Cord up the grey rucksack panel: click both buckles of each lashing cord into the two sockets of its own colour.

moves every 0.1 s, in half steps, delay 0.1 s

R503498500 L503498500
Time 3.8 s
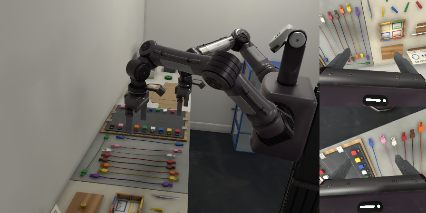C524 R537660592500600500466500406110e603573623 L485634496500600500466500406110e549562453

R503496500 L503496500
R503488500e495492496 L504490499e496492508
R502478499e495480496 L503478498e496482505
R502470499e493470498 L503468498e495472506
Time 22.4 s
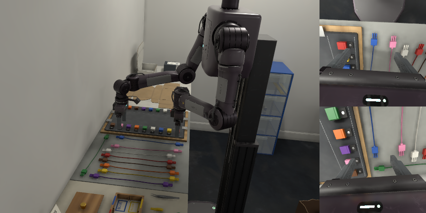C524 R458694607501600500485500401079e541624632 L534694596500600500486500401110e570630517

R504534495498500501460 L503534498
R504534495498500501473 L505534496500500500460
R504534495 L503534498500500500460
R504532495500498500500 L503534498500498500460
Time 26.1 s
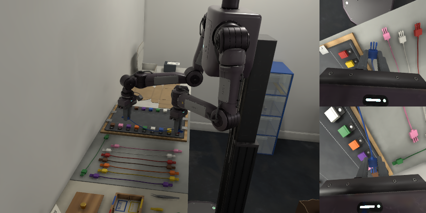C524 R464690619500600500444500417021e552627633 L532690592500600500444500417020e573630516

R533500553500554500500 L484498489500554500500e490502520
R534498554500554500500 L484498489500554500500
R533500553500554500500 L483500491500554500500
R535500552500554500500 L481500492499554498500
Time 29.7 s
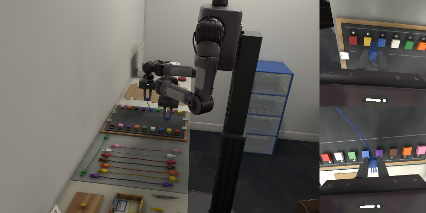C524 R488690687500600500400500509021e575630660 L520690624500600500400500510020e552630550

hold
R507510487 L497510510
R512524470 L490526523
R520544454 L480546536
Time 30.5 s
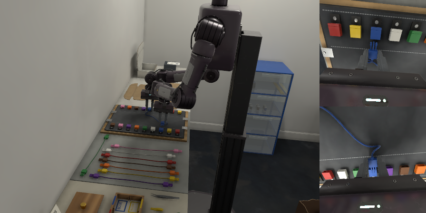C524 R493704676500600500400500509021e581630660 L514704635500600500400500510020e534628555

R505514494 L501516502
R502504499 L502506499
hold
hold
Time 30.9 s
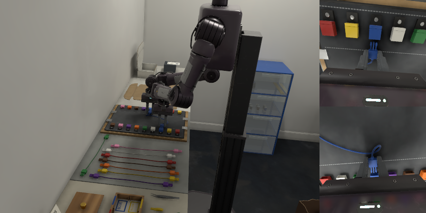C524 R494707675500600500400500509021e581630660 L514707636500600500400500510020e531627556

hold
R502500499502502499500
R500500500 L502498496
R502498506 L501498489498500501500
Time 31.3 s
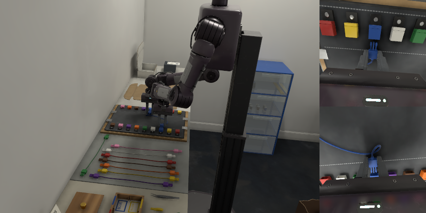C524 R494708675500600500400500510021e580630660 L514707636500600501400500510020e530627556

R503498513 L501498482
R505498519 L500498477
R504498522 L500500474
R503498523 L500500470
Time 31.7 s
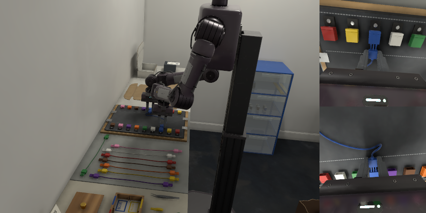C524 R494707679500600500400500510021e580630660 L513707633500600501400500510020e531627553

R503498523 L498498468
R504498522 L499498473
R505498529 L498498468497500500500
R506498534 L498498464
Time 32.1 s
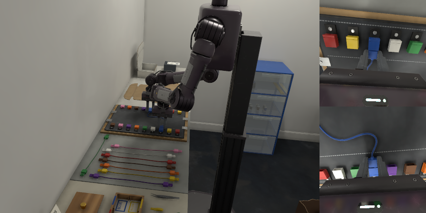C524 R494707681500600498400501509021e579630660 L513707629500600503400500510020e531627549

R505498536 L497500460
L498498461
hold
R504498525 L499498473
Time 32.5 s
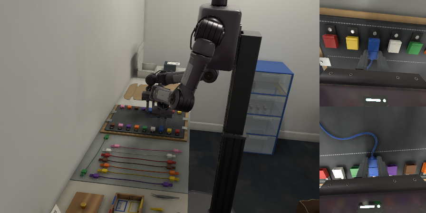C524 R494707681501600497400501508021e579630658 L513707629500600505400500510020e531627547

R503498513 L499498483
R502498503 L501498494
R501498494506502501500 L502498503
R501498492 L502498506
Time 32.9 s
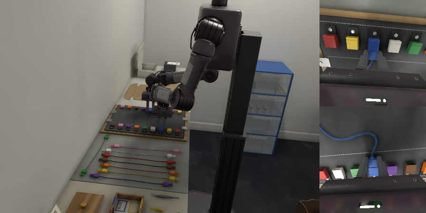C524 R494707681500600500400500510021e579630660 L513707629500600501400500510020e532627549

hold
hold
R501498494 L502498503
R502498499500500500511 L503498500500500500511
L502498499
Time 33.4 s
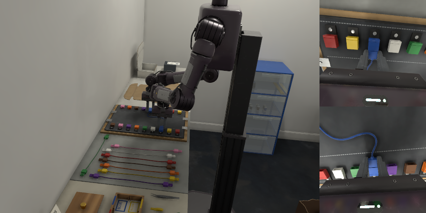C524 R494707681500600500400500510021e579630660 L513707629500600500400500510020e532627550

hold
hold
hold
hold
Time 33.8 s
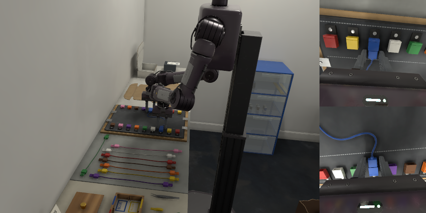C524 R494707681500600500400500510032e579630660 L513707629500600501400500510031e532627550

R502496499 L502496499
R502478499 L502478499
R500458497 L503458498
R497448490501496502500 L506450495500496500500
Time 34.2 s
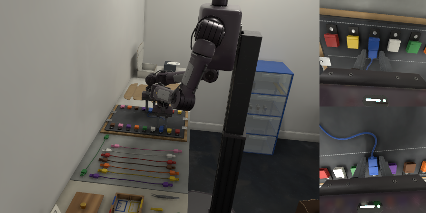C524 R494706682500600500400500510032e580630660 L513705629500600500400500510031e533627550

R493450480501488502500 L510452490498488501500
R481468462500474500500 L517470479498472501500
R469490443500460497500 L524490469500460500500
R460498432502452499500 L528500461500452500500
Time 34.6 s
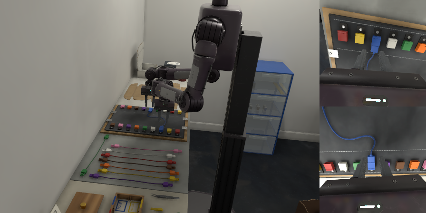C524 R492696677500600500400500499032e580630660 L515696627500600500400500499031e542629550

R457500427500448500500 L531500458500448500500
R456500423500446500500 L534500459500446500500
R457498422500446500500 L535500460500446500500
R458498426498446501500 L534500462500448500500
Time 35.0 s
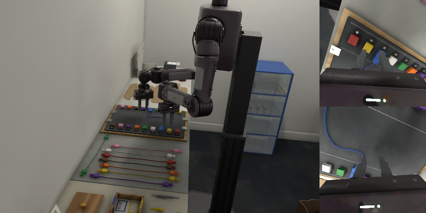C524 R482697661500600501408501461032e572630662 L522696619500600500408500461031e551629540

R458498426497446500500 L534500462500448500500
R458498426499448498500 L534500462501446502500
R457498425500448500500 L534500462501446502500
R460500428498448501500 L532500463500450500500
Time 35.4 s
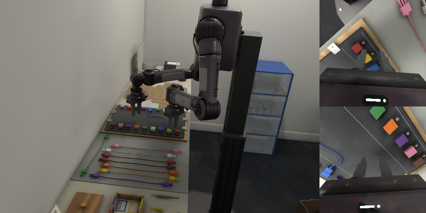C524 R473696645501600501431501427032e560628661 L529696610500600500432500427031e556627528

R463498435498454501500 L529500465500454500500
R475498454500466500500 L523500475500466500500
R485498471500478500500e466486496 L516498485500478500500
R494498489498490501500e480492500
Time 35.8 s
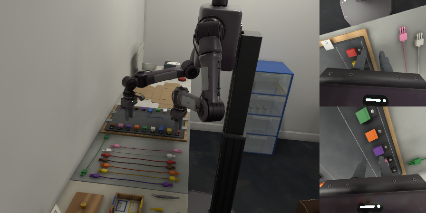C524 R464697631500600501460501408032e548625658 L535696603500600500460500408031e558623519

R499498498
L501500502
hold
hold
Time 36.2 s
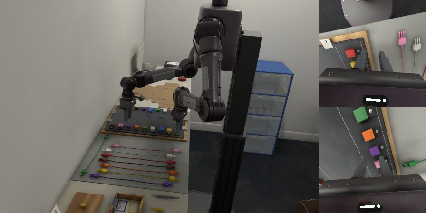C524 R463697629500600501464501407032e546624658 L536696602500600500464500407031e558622518

hold
hold
L502500503
hold
hold
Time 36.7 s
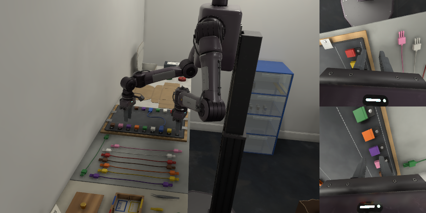C524 R463697629500600501464501407032e546624658 L536696602500600500464500407031e558622518

hold
B501501504
B502503517
R501500502 B503507534
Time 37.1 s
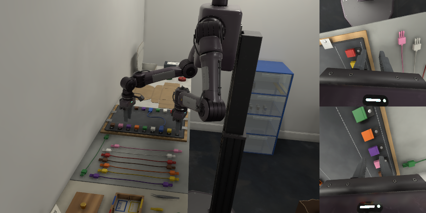C524 R463697628500600500465500406032e546624658 L535696602500600500465500406031e558622518

L500500497 B505511549
B506514559
B506515564
B506514561
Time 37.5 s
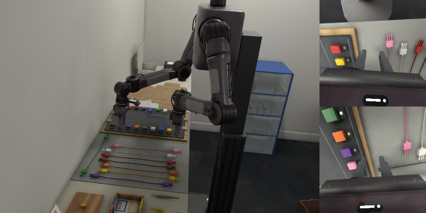C524 R457697605500600500480500402032e536624648 L533696590500600500480500402031e568622512

B505511553
B504508540
B502505524
R502498506
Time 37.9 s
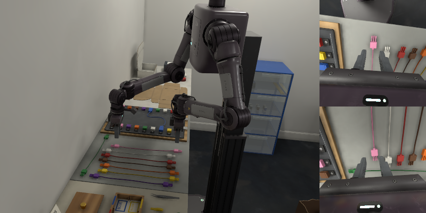C524 R455697582500600501495501400032e526624636 L532696578500600500495500400031e579622506

hold
hold
hold
hold
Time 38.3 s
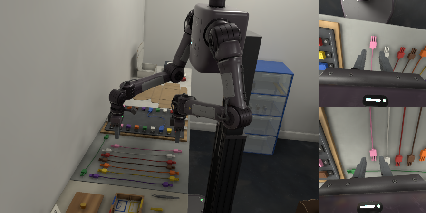C524 R455697582500600501495501400032e525624635 L532696579500600500495500400031e580622506

R502512499 L502512499
R500526500 L500528500
R500546503 L498548501
R497558502 L498562501
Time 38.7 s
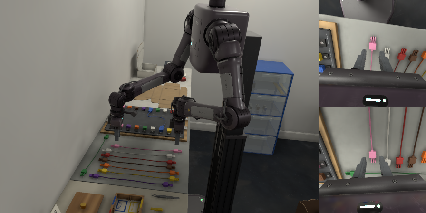C524 R455701581500600501495501400032e524624634 L532701578500600500495500400031e579623505

R500554503 L500556500
R500540500 L502542499
R503524500 L503526500
R503510500498500501500 L503514500
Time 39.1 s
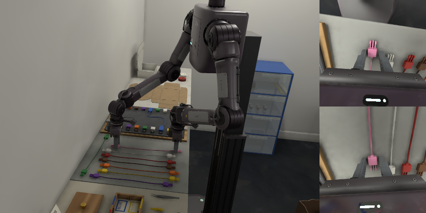C524 R455712581500600501495501400032e520621633 L532712578500600500495500400031e573624505

R503504500
L501500502
hold
R501498502500500500468 L501500502500500500468
hold
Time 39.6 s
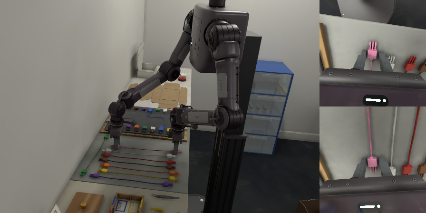C524 R455713581500600500495500400032e519621632 L532713578500600500495500400031e572624506

hold
hold
hold
hold
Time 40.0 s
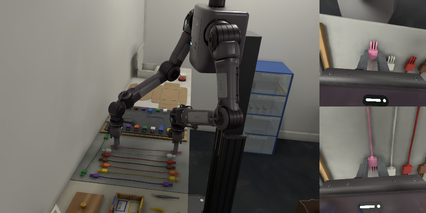C524 R455713581500600500495500400021e519621632 L532713578500600500495500400020e572624506

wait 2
R503476500 L503476500
R502448503 L500448500
R499416511500506500500 L494416499500506500500
R493400520500516500500 L486400495500516500500
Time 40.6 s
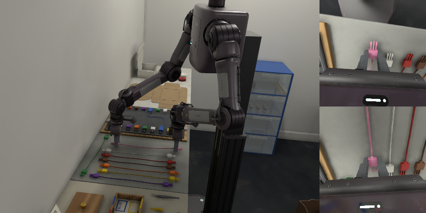C524 R455708581500600500495500400021e522623634 L532708578500600500495500400020e575623505

R485416539500532500500 L466416486498530501500
R478448557500546500500 L446448476498544501500
R472476565500554500500 L432476471497554500500
R473494566502556499500 L430494471497556500500
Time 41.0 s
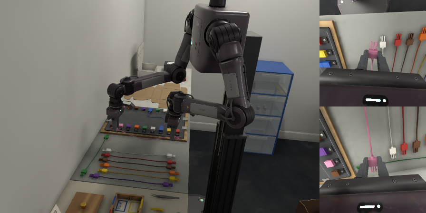C524 R451691589499600500473499404021e528625636 L524690574499600501473501404020e585624513

R477500565500556500500 L425498475498556501500
R480500563500556500500 L422498474498558501500
R485498562500556500500 L420498475498558501500
R488498560500556500500 L420498478500556500500
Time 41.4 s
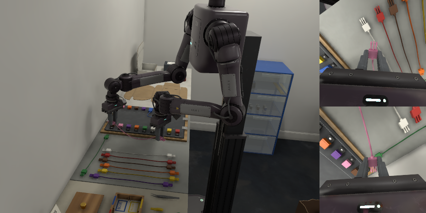C524 R446690604500600500435500424021e529626638 L507690568500600500435500424020e580628526

R491498557501556502500 L419498479500554500500
R492498552501552502500 L421498483498552501500
R496498538500538500500 L440498488498538501500
R500498523500522500500 L464498492500524500500
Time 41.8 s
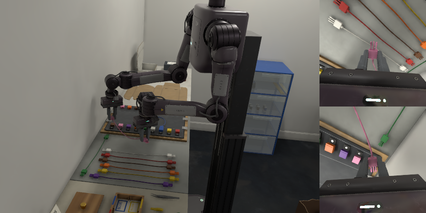C524 R443690616500600500409500458021e530627641 L489690564500600500409500458020e565630534

R503498510500510500500 L485498497
L499498498
L502498499500500503500
L502498499
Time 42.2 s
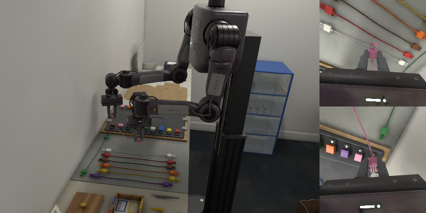C524 R443690620500600499405500468021e531627641 L484690563500600500405500468020e560630535

L502498499500500500500
hold
hold
hold
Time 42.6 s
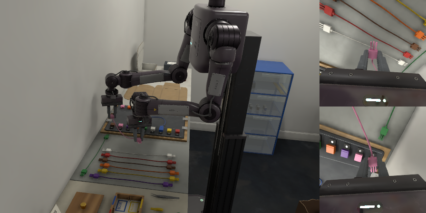C524 R442690619500600500405500468021e531627641 L484690562500600500405500468020e560630535

B501499495
B504495483
B507490467
B510486453
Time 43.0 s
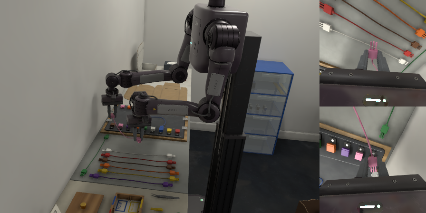C524 R443690622500600500405500470021e531627643 L483690565499600500405499470020e558630536

B512483442
B514481435
B514480433
B514481434
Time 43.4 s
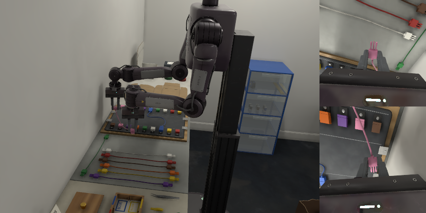C524 R443690652500600500401500486021e534627656 L473690588500600500401500487020e543630546

B512483440
B510486450
B508490463
R501496494503500500500 B505494478
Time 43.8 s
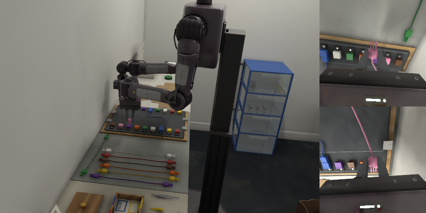C524 R451690683500600499400500505021e541627670 L468690615500600500400500505020e529630560

hold
hold
hold
hold
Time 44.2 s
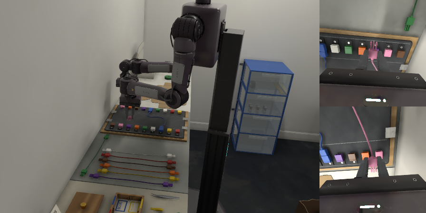C524 R453690688500600500400500509021e543627673 L468690620500600500400500509020e526630563

hold
hold
R503500500
hold
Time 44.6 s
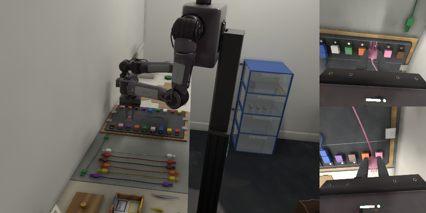C524 R453690688500600500400500509021e542627673 L468690620500600500400500509020e526630563

R503498498
hold
hold
hold
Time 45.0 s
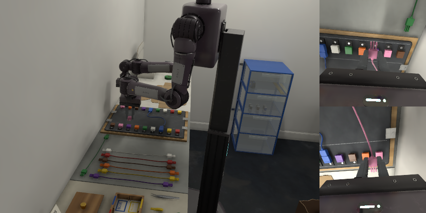C524 R453690688500600500400500509021e542627673 L468690620500600500400500509020e526630564

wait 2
R499506496 L496508511
R496518488 L486518528
R487536480 L472536549
R480546475 L463550566502502499500
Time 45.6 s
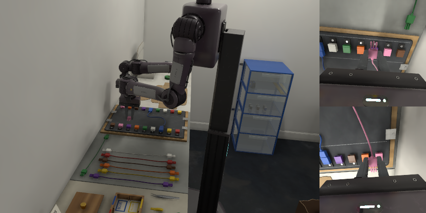C524 R452692687500600500400500509021e542627673 L466692623499600500400499509020e521629563

R479546473 L456548571
R482540473 L461540570
R490532480 L473532554
R496524488498502501500 L486526531
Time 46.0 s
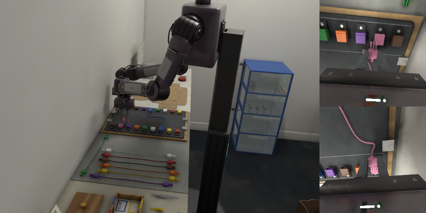C524 R448702682500600500400500509021e536624671 L457702638501600500400501510020e503624570

R501518494 L497518512
R502512496 L501512502
L502506499
R502500499
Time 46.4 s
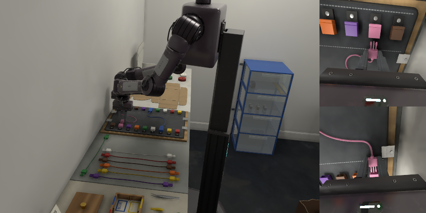C524 R447707680500600500400500510021e533623671 L455707642500600500400500510020e499622573

hold
hold
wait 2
L503498498
hold
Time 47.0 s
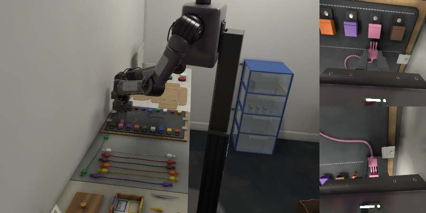C524 R447707680500600500400500510021e533623671 L455708642500600501400500510020e499622573

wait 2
R504498499 L503498498
R504498502502500499500 L502496496498500501500
R503498508 L501498489
R503498513 L501498484
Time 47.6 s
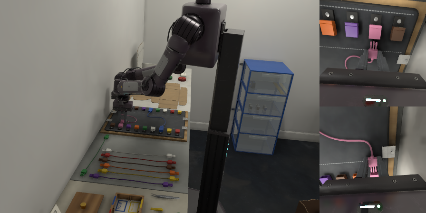C524 R447707680500600500400500510021e533623671 L455707641500600500400500510020e499622573

R505500519 L500498477
R505498524 L499498476
R505496524 L498498468
R505498524 L498496468
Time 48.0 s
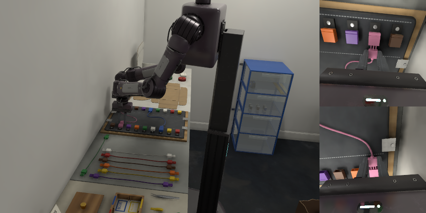C524 R447707685500600500400500510021e533623672 L455708637500600500400500510020e500623570

R505498524 L499496473
R505498529 L498498468
R506498534 L499498463
R506498538 L498498461
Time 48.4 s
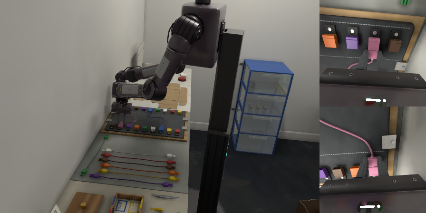C524 R447707686501600498400501508021e533623673 L455708635500600504401499510021e501624566

hold
R507498535508504501500
R505498526 L500498470
R504498515 L501498482
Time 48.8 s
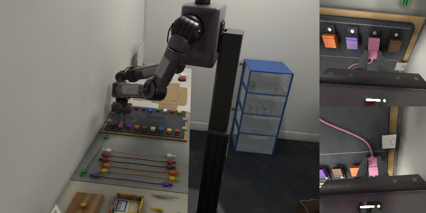C524 R447707687501600497400501508021e533623673 L455708635500600504401499510020e501624566

R504498505 L502496493
R504498495 L502496503
R502498493
L504496505
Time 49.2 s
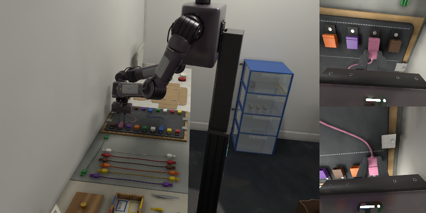C524 R447708687501600500400501510021e533623673 L455708635500600500400500510020e501624567

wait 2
R504498495 L501496502
R503498498501500502511 L502496499499500498511
R504498499
hold
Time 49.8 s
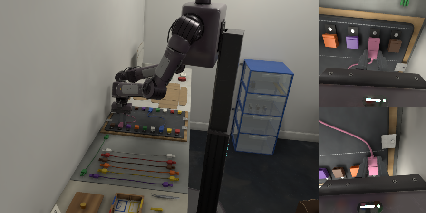C524 R447708687501600500400501510021e533623673 L455708635500600501400500510020e501624568

hold
R502494499 L504496499498500501500
R502476499 L502478499
R500458497 L503458498
